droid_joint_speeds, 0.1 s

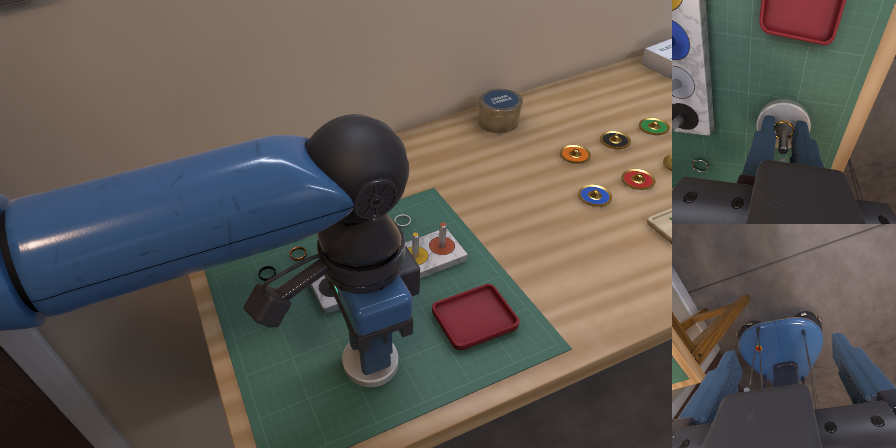R joints -16 14 99 0 -113 16, 495 -95 184, 0 0 -100, 0 -100 0, 94. L joints 6 7 80 0 -88 -2, 476 258 27, -1 0 -100, 8 -100 0, 20. Torso joints 845. Base. Camera 409 -35 489, 12 71 -69, 96 -26 -9

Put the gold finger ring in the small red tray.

[0.00, 0.00, 0.00, 0.00, 0.00, 0.00, 0.00, 0.00, -0.03, 0.39, 0.00, -0.37, 0.00, 0.85, 0.000, 0.000, 0.000, 0.00]
